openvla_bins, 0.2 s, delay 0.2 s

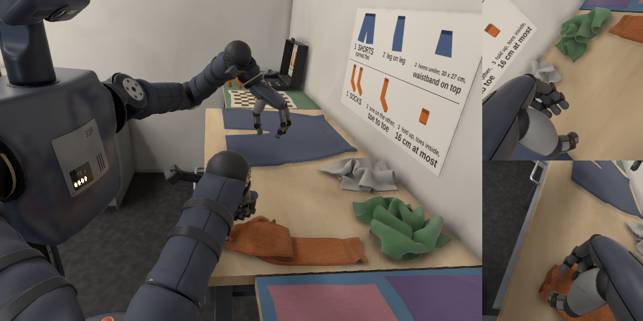R -26 148 695, -4 90 44, 16 -43 89, 18, tips 15 24 125, 15 70 126, 6 43 74, -10 40 66, -22 39 60. L 78 -80 885, -4 89 45, -96 -16 24, 35, tips 15 -22 124, 21 -72 125, 4 -72 125, -12 -72 122, -28 -74 110. Base. Camera 624, 4 -89 -45

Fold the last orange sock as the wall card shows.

129 134 131 128 128 128 47 128 128 128 128 128 128 128 128 128 128 128 128 128 128 128 128 128 128 128 128 128 95 128 128 128 128 128 128 128 128 128 128 128 128 128 128 128 128 128 128
